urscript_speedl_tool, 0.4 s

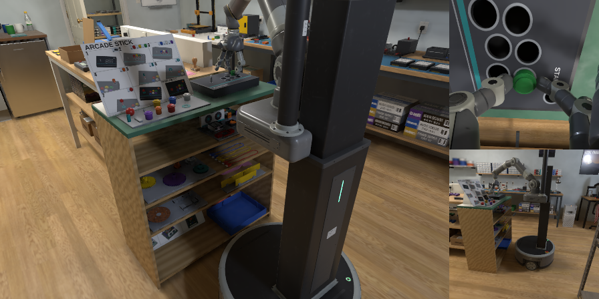R 41 384 1534, 0 100 0, -64 0 77, 29, tips 0 -27 176, 30 105 172, 0 25 178, -30 95 176. Base. Camera 1335, -1 49 87, 100 2 0

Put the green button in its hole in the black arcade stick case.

speedl(in_tool([0.000, 0.000, 0.000, 0.00, 0.00, 0.00]), a=5)
rq_move(189)
set_thumb([0.000, -0.017, 0.002])
set_index([0.000, 0.012, -0.008])
set_middle([0.000, 0.019, 0.002])
set_ring([0.000, 0.016, -0.008])
set_base([0.000, 0.000, 0.000])
